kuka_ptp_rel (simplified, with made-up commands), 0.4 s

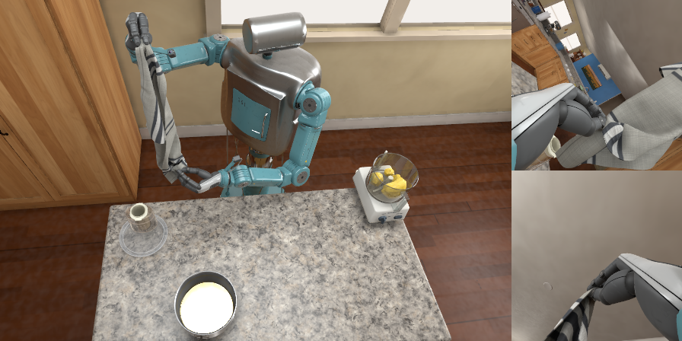R joints 102 13 -45 67 -5 2 85, 561 -2 799, 56 81 17, -9 -14 99, 0, tips 14 44 124, 21 51 126, 3 51 125. L joints 25 12 -22 106 34 -14 90, 561 48 330, 32 -88 34, -94 -34 -1, 0, tips 19 -44 123, 21 -55 126, 8 -49 124. Torso joints 414. Camera 975 607 1289, -49 -31 -81, -61 79 7

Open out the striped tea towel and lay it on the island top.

; hold
